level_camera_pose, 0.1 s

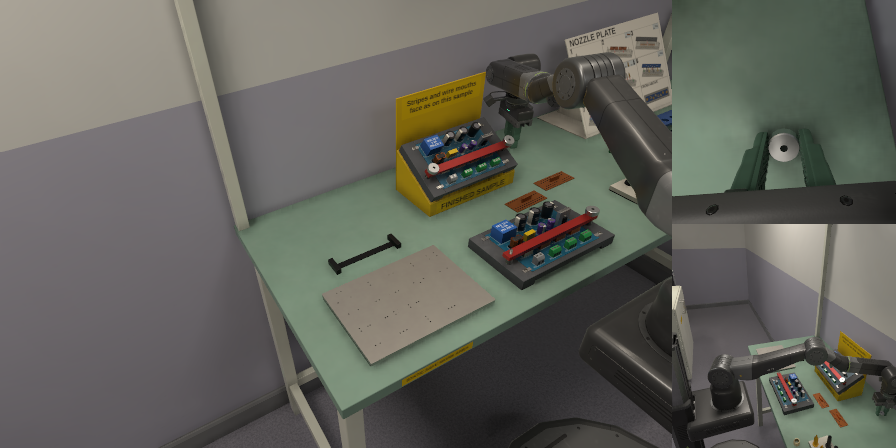R 483 692 1251, 0 100 0, -20 0 98, 27. Base. Camera 693, -5 61 79, 100 8 0
R621673563500600500480500598027 B500500500

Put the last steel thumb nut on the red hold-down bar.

R621671563500600500480500598000
